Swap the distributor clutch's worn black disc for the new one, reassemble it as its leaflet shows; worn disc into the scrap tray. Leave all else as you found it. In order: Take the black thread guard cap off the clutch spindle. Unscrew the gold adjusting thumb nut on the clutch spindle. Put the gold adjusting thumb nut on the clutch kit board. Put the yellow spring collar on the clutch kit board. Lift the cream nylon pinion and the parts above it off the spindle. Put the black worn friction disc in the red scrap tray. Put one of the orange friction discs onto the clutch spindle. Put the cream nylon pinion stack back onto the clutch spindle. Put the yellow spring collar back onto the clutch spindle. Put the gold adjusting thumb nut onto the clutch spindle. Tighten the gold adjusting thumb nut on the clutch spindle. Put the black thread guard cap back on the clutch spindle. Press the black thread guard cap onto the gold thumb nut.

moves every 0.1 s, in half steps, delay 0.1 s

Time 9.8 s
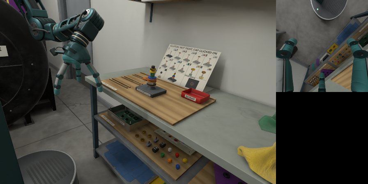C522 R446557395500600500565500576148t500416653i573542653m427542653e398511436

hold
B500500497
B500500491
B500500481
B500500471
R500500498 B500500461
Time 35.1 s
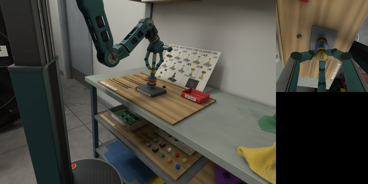C522 R525557485500600500409500458029t500478652i519511653m478512653e466537444

R507500495500504500500t500497500i501501500m500500499
R505502495500506500500t500494500i506503500m498501499
R505502495500508500500t500489500i511506500m493504499
R505502495500508502500t500485500i514508500m488507498
R505502493500510502500t500483500i516509500m482510498
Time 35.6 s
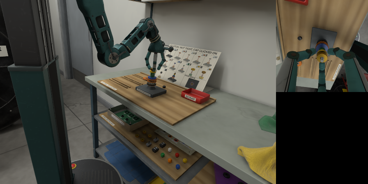C522 R526557484500600500407500462051t500466652i528516653m470518652e467537444

R503502494500510500500t500482500i517510500m483510500
R503502494498512500500t500482500i517510500m485509501
R503500494498512500500t500486500i513507500m491505501
R503500494500512500500
R503502494500510500500t500497500
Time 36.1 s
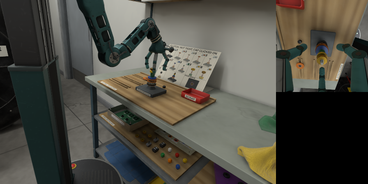C522 R528557482500600500404500472098t500442652i549528653m450529653e467536444

R505502493500510500500
R505500493500510500500
R503500494500510500500
R503500494500508500500
R505500493500506500500
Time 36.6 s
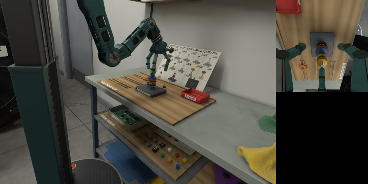C522 R529558481500600500402500480100t500442652i550529653m449529653e467536444

R505500493500504500500
R505500493500504500500
R505500493
R505500493
hold
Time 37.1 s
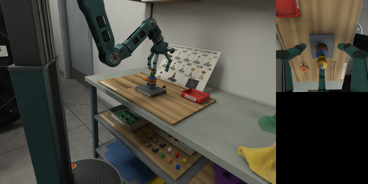C522 R530558479500600500402500483100t500442652i550529653m449529653e468536443

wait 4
R500502500
hold
hold
hold
R494500485
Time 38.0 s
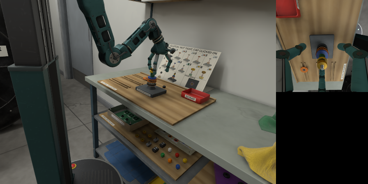C522 R530558479500600500402500482100t500442652i550529653m449529653e468536443

R490500471
R495500462
R507498461m502499500
R522500467
R534500478m506497500
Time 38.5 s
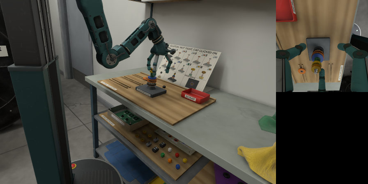C522 R530558470500600500402500482102t500442652i550529653m446531652e466537439

R539500493
R543498509m507496501
R542498527m505497501
R527502539
R507502543m498501500
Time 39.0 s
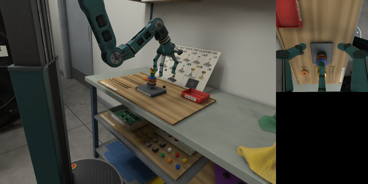C522 R539558472500600500402500482095t500442652i550529653m456526653e472535442

R489502542m495503500
R474500533m493504500
R464500522m492505500
R459502509m491505500
R455502493m490506499
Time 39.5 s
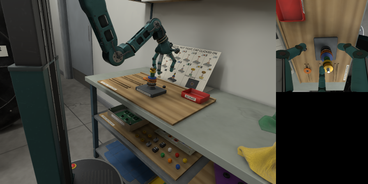C522 R534558480501600500401501483099t500441652i550529653m451529653e470535444

R463500476m494503499
R476498467m498501499
R496500464m502499500
R510500467m504498500
R523502473
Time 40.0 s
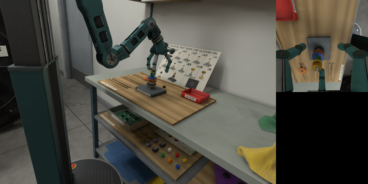C522 R529558472500600500402500482103t500442652i550529653m445532652e466537440

R532500480m506497501
R539498491m508496501
R545498507m509495501
R544500527m509495501
R533504540m504497501
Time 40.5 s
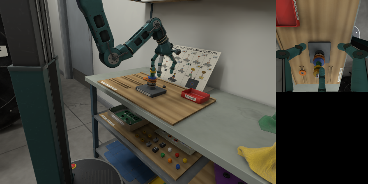C522 R537557470500600500402500481096t500442652i550529653m454527652e471536441

R511504545
R489500544m497502500
R474498531m495503500
R464498520m493504500
R461500507m491505500
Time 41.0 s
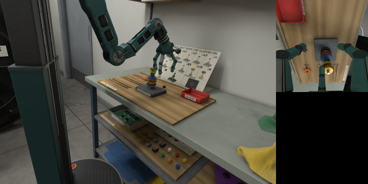C522 R536557479501600501401501483095t500441652i550529653m456525653e471535445

R457502493m491505499
R463500476m495503499
R476498467
R495500462m501499500
R510502465
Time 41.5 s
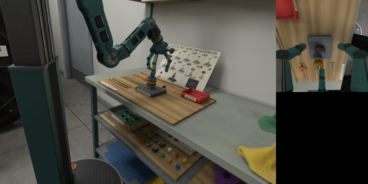C522 R529557474500600500402501483102t500442652i550529653m447531652e466537441

R523502473m503498500
R532500480
R539498491m507496501
R545498507m508495501
R544498527m509495501
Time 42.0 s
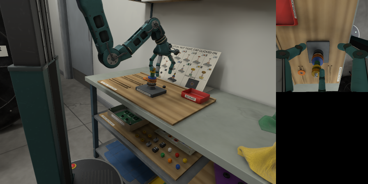C522 R534557468500600500402500480099t500442652i550529653m450529652e470536440

R533502540
R511504545
R491502543m496502500
R474498531m495503500
R464498520m493504500
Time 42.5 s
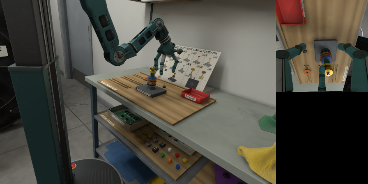C522 R537557478500600500402500483094t500441652i550529653m456525653e472535444

R459500507m492505500
R457502495m491505500
R469500490m494503499
hold
Rm501499500
